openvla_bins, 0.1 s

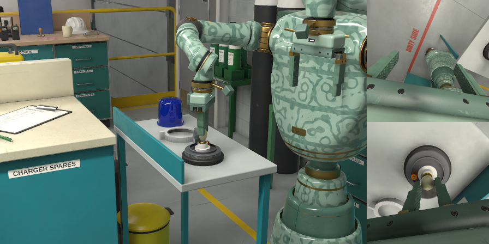R 59 23 1459, 1 95 30, -32 29 -90, 28. L 301 -83 1104, 0 95 30, -61 -24 76, 110. Base. Camera 1435, 0 -95 -30

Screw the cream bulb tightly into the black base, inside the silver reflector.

128 129 129 128 128 128 65 128 128 128 128 128 128 255 128 128 128
